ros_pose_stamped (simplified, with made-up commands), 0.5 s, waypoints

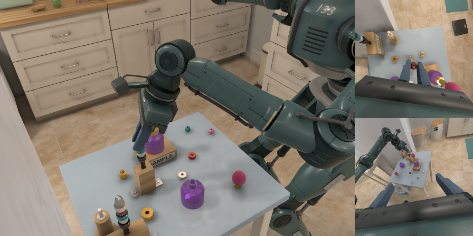R 347 -134 357, 54 64 -55, 71 -69 -12, 110. L 622 251 159, 43 1 -91, 0 -100 -1, 17. Base. Camera 606 738 590, -12 -78 -61, -99 17 -3
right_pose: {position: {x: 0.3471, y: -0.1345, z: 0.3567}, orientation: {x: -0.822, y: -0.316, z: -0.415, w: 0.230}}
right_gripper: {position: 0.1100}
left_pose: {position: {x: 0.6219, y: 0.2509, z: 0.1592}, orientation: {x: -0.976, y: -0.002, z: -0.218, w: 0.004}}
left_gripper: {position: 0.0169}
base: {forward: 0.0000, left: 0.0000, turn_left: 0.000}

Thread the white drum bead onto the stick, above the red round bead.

right_pose: {position: {x: 0.3470, y: -0.1345, z: 0.3569}, orientation: {x: -0.822, y: -0.316, z: -0.415, w: 0.230}}
left_pose: {position: {x: 0.5186, y: 0.2248, z: 0.0755}, orientation: {x: -0.972, y: -0.038, z: -0.233, w: 0.012}}
left_gripper: {position: 0.0385}
base: {forward: -0.0001, left: -0.0002, turn_left: 0.000}
